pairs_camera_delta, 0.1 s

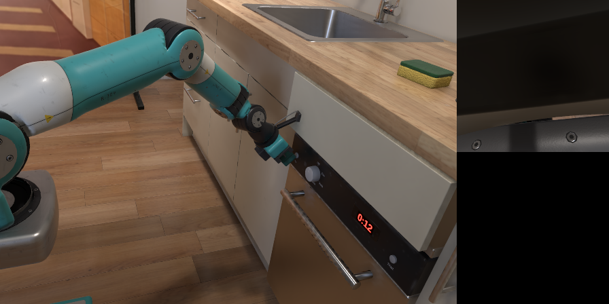R 163 17 1051, 60 54 59, 33 50 -80, 0. Camera 1165, 9 -86 -50

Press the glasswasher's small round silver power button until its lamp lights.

position x=-22 y=-2 z=-9 rotation rx=-0.8 ry=-1.0 rz=+1.5 grip=+40
